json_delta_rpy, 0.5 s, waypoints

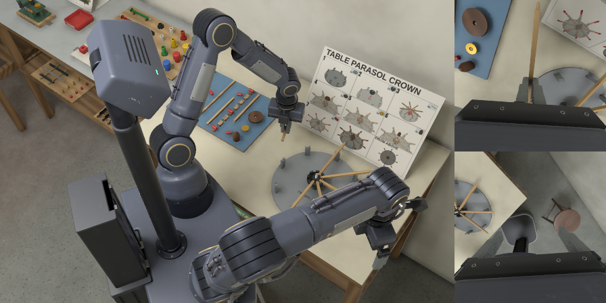R 404 -261 331, 0 0 -100, -15 -99 0, 110. L 449 285 109, 0 1 -100, 79 -61 -1, 7. Base. Camera 3 -648 1364, 15 59 -80, 94 -34 -8

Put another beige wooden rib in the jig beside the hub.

{"right": {"position": {"x": -0.2, "y": -0.3, "z": 0.0}}, "left": {"position": {"x": 36.1, "y": -119.9, "z": -16.8}, "rotation": {"roll": -0.2, "pitch": -0.4, "yaw": 23.1}, "grip": 0.00}}
